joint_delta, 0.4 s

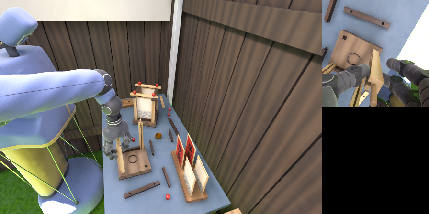R joints 141 49 -132 131 -69 23 -55, 574 -294 1006, 0 0 -100, -77 -64 0, 21, tips 0 -21 176, 15 29 178, -15 15 178. Torso joints 591. Base. Camera 735 -776 1626, 4 80 -60, 100 -1 5

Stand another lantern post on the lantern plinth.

R493501499502503491502485t500509497i500500500m500488495
